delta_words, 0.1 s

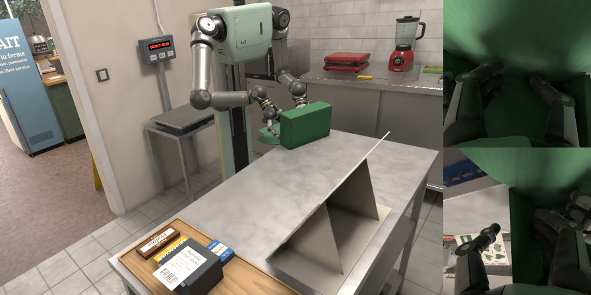R 234 587 1288, 41 70 -58, 82 -1 57, 60, tips 0 -40 145, 23 38 146, 0 38 146, -23 39 147. L 362 629 1352, 6 76 -64, 92 20 33, 45, tips 0 32 145, 23 -31 147, 0 -31 147, -23 -32 146. Base. Camera 1516, -5 44 90, 99 11 0

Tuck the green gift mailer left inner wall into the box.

R down 1 near 3 cw 2 open 1t500499500i500501500m500500500r500495500 L down 14 away 1 tipaway 1 tipright 1 open 3t500502501i500503501m500499500r500500500
